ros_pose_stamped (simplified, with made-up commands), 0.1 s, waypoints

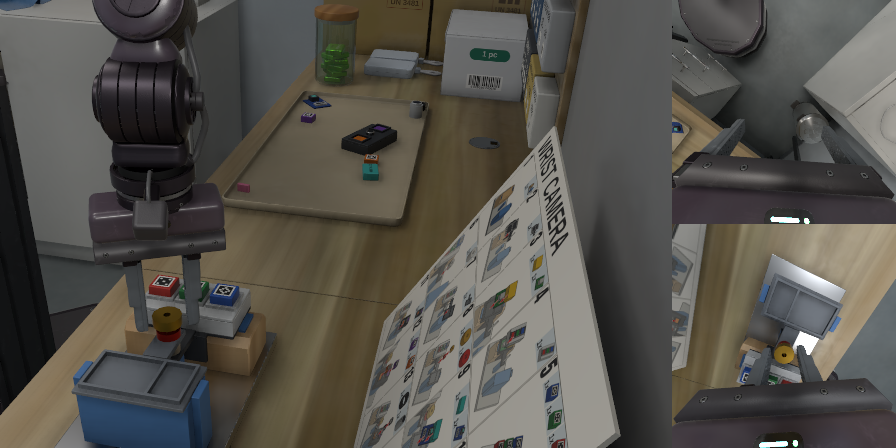R 4 -704 856, 0 0 -100, -98 21 0, 36. L 411 421 975, 0 0 -100, 0 100 0, 110. Base. Camera -131 -1259 1251, 43 77 -47, 88 -48 3
right_pose: {position: {x: 0.0038, y: -0.7041, z: 0.8558}, orientation: {x: -0.629, y: 0.777, z: 0.001, w: 0.002}}
right_gripper: {position: 0.0358}
left_pose: {position: {x: 0.4106, y: 0.4211, z: 0.9752}, orientation: {x: 0.000, y: -1.000, z: 0.000, w: 0.001}}
left_gripper: {position: 0.1100}
base: {forward: 0.0000, left: 0.0000, turn_left: 0.000}

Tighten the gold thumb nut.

right_pose: {position: {x: 0.0042, y: -0.7048, z: 0.8553}, orientation: {x: -0.844, y: 0.537, z: -0.001, w: 0.001}}
left_pose: {position: {x: 0.4108, y: 0.4217, z: 0.9750}, orientation: {x: 0.000, y: -1.000, z: 0.001, w: 0.001}}
base: {forward: -0.0001, left: -0.0001, turn_left: 0.000}
